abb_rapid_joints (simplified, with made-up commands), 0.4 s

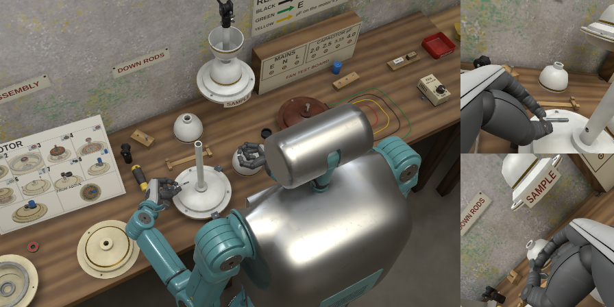R joints -11 7 -28 104 -24 -8 119, 415 -9 1005, 47 88 -7, 87 -47 -16, 2, tips 18 34 106, 19 57 108, 6 45 63. L joints -4 13 12 99 69 -60 0, 422 205 962, 7 -82 -57, -100 -7 -2, 0, tips 16 -37 124, 16 -57 125, 7 -45 63. Torso joints 453. Base. Camera -373 444 2452, 47 -26 -84, -46 -89 1
T_ROB_R: MoveAbsJ [-11.4,7.0,-27.7,104.2,-23.8,-8.3,118.5], v10, fine, tool0;
T_ROB_R: g_MoveTo 1.9;
T_ROB_R: Set_thumb [17.9,34.0,106.2];
T_ROB_R: Set_index [18.6,56.8,108.1];
T_ROB_R: Set_middle [6.4,44.8,63.0];
T_ROB_L: MoveAbsJ [-4.0,12.7,12.0,99.4,69.0,-60.1,0.3], v10, fine, tool0;
T_ROB_L: g_MoveTo 0.0;
T_ROB_L: Set_thumb [15.6,-37.1,124.1];
T_ROB_L: Set_index [15.9,-57.5,125.0];
T_ROB_L: Set_middle [6.6,-45.3,62.8];
Set_torso [453.4];
Set_base [0.0,0.0,0.0];

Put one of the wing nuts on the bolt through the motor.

T_ROB_R: MoveAbsJ [0.8,9.7,-38.0,83.5,-17.4,11.1,124.5], v300, fine, tool0;
T_ROB_R: g_MoveTo 0.5;
T_ROB_R: Set_thumb [17.9,37.6,104.6];
T_ROB_R: Set_index [19.5,53.0,105.5];
T_ROB_R: Set_middle [6.4,44.9,63.0];
T_ROB_L: MoveAbsJ [-8.1,13.4,9.8,100.7,73.0,-56.0,1.0], v60, fine, tool0;
T_ROB_L: Set_thumb [16.4,-50.3,119.0];
T_ROB_L: Set_index [17.8,-44.7,120.2];
T_ROB_L: Set_middle [6.5,-45.4,62.9];
Set_base [0.1,-0.2,0.0];
